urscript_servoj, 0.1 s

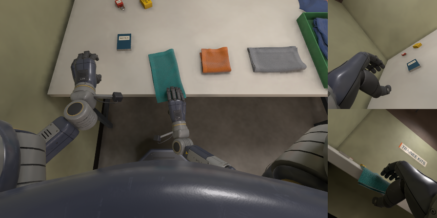R joints -35 -11 -11 62 -135 -58 145, 416 -29 -5, 85 12 -51, 51 8 86, 64, tips 15 7 125, 21 87 125, 4 86 125, -12 87 122, -27 89 109. L joints 106 47 -138 121 131 48 -93, 453 253 172, 63 11 -77, -75 -13 -64, 49, tips 14 -15 125, 21 -79 126, 4 -79 126, -13 -80 122, -28 -82 109. Torso joints 649. Base. Head 0 69. Camera 87 1 684, 36 0 -93, 0 -100 0
servoj([-0.6107, -0.1989, -0.1888, 1.0795, -2.3621, -1.0112, 2.5261]) # right
rq_move(84) # right
set_thumb([0.015, 0.007, 0.125]) # right
set_index([0.021, 0.087, 0.125]) # right
set_middle([0.004, 0.086, 0.125]) # right
set_ring([-0.012, 0.087, 0.122]) # right
set_little([-0.027, 0.089, 0.109]) # right
servoj([1.8423, 0.8140, -2.4051, 2.1080, 2.2861, 0.8425, -1.6231]) # left
rq_move(124) # left
set_thumb([0.014, -0.015, 0.125]) # left
set_index([0.021, -0.079, 0.126]) # left
set_middle([0.004, -0.079, 0.126]) # left
set_ring([-0.013, -0.080, 0.122]) # left
set_little([-0.028, -0.082, 0.109]) # left
set_torso([0.649])
set_base([0.000, 0.000, 0.0000])
set_head([-0.0012, 1.1997])

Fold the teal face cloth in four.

servoj([-0.6141, -0.1942, -0.1518, 1.0856, -2.3983, -0.9741, 2.5511]) # right
set_thumb([0.015, 0.007, 0.124]) # right
set_ring([-0.013, 0.087, 0.122]) # right
rq_move(123) # left
set_thumb([0.015, -0.015, 0.125]) # left
set_ring([-0.013, -0.079, 0.122]) # left
set_little([-0.028, -0.081, 0.109]) # left
